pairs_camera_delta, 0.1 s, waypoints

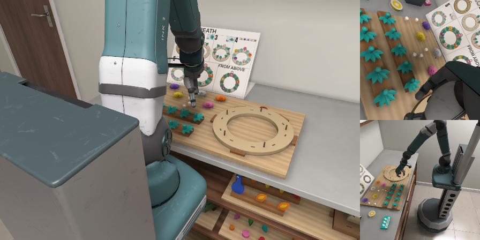R 46 -63 873, 12 94 33, 8 -34 94, 15, tips 15 25 124, 16 68 125, 6 43 74. Base. Camera 595, -3 -83 -56

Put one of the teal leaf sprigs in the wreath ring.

position x=+7 y=+1 z=+32 rotation rx=+0.0 ry=+0.1 rz=+0.1 grip=+1 index index_x=+0 index_y=+0 index_z=+0 middle middle_x=+0 middle_y=+0 middle_z=+0 | base forward=+0 left=+0 turn_left=+0.0
